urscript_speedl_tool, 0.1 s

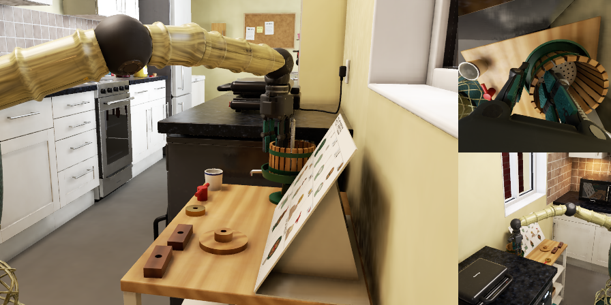R 136 250 1192, 1 100 -1, 76 -1 -65, 30. Camera 400, 0 22 98, 100 -1 0

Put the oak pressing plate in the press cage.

speedl(in_tool([0.002, 0.003, -0.033, 0.00, 0.00, 0.00]), a=5)
rq_move(186)
